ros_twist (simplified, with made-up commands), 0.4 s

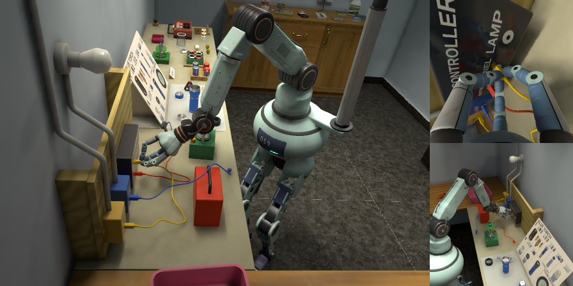R 596 -175 93, 68 -42 -60, -32 57 -76, 7, tips 0 -7 143, 13 4 145, -13 3 145. Base. Camera 1160 603 874, -62 -52 -59, -69 72 10

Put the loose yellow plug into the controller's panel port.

twist: {linear: {x: 0.000, y: 0.000, z: 0.000}, angular: {x: 0.00, y: 0.00, z: 0.00}}
gripper: {position: 0.025}
thumb: {thumb_x: 0.000, thumb_y: -0.029, thumb_z: 0.009}
index: {index_x: 0.015, index_y: 0.015, index_z: 0.004}
middle: {middle_x: -0.015, middle_y: 0.015, middle_z: 0.004}
cmd_vel: {linear: {x: 0.000, y: 0.000}, angular: {z: 0.000}}
